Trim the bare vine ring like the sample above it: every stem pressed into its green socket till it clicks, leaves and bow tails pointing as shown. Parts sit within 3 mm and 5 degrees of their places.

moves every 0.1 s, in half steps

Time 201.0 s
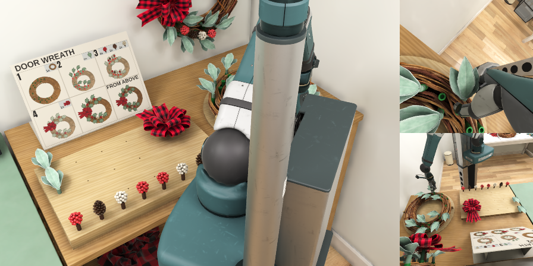C540 R571722538471580553538560430003t523539624i517570607m506543574e545601472

R493496493t497501500i500501500
R493492490t495502500
R495486486500504500500t494502500
R503482490500524500500
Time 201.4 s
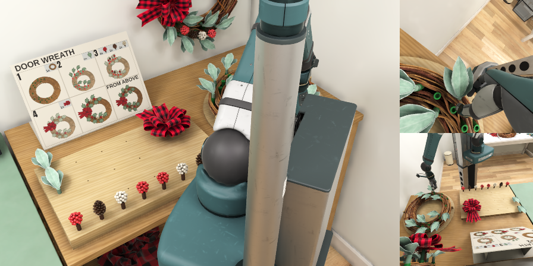C540 R570719536473580554535560428002t518540624i517571607m506543574e544598471

R509480491500546500500t497501500
R511486495500556500500
R510496497500552500500
R507500497500524500500
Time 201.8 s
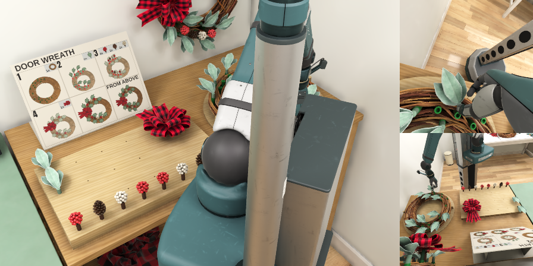C540 R573717536495580560507560421001t516541624i517571607m506543574e543596469

R504500498500496500500
R503500500500484500500
R503500500500482500500
R503500500500484500500
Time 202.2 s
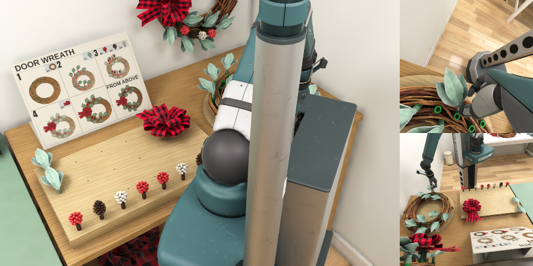C540 R574717535488580559516560422001t516541624i517571607m506543574e544596469

R502500501500488500500
R500500500500490500500
R500500500500490500500
hold
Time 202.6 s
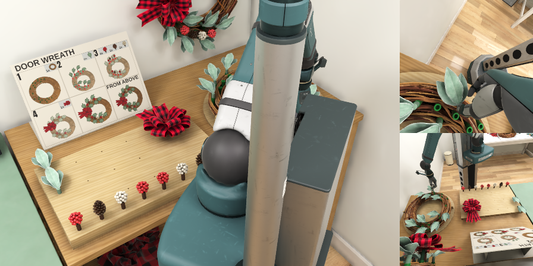C540 R574717535484580558522560423001t516541624i517571607m506543574e544596469

R500500500500498500500
hold
hold
R498504499500528500500
R495508496499552502500
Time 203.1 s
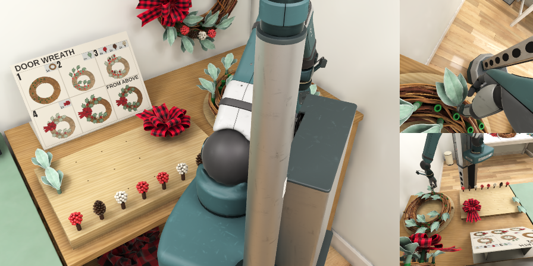C540 R574718535489580559515560422001t516541624i517571607m506543574e544596469

R494508498499538502500
R498508499500514500500
R503512500
R501516498500500500500
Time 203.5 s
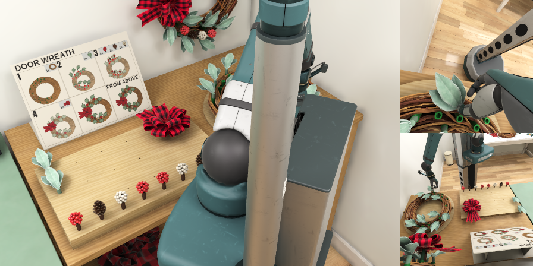C540 R574720535499580560501560420001t515541624i517571607m506543574e544598470

R500518500t500501499
R499522502t501500499
R500526503t502500499
R500532503t502503498
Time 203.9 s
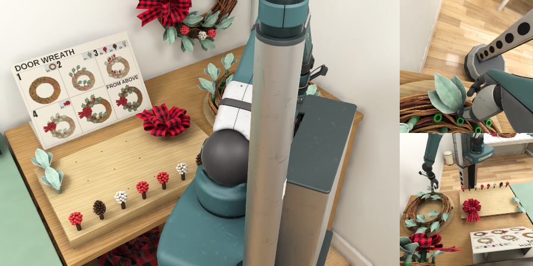C540 R574721535499579561502561421005t514537624i517571607m506543574e544599471

R499528504t503505498
hold
R497524508
hold
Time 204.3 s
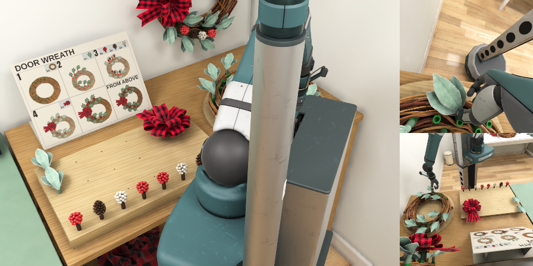C540 R574722535500579561502561421008t514534623i517571607m506543574e544599471

hold
hold
R496502505t501494501i500496500
R496484505t500478501i501496499m500500499
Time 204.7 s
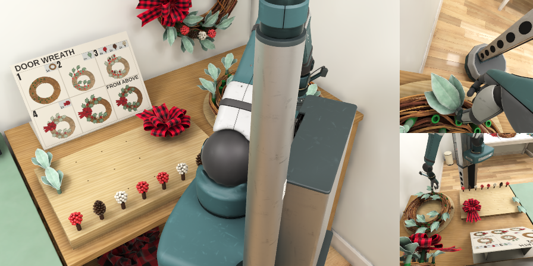C540 R574722535500579561502561421009t516533623i517571607m506543574e544599471

R495472504m500500498
R492462497t499485497i500498499m500500497
R492460494t500497497i500498500m500500497
R496460499t500496494i500500501m500500502
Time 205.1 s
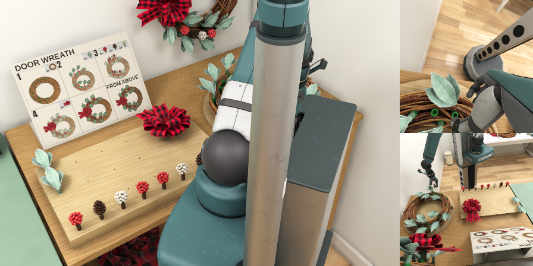C540 R572715535499580560501560420026t516514622i517566606m506543572e542594468

R497458500t501502487i500501501
R498458499t501505486
R494462495500498500500t500507489
R485470494500494500500t500508495
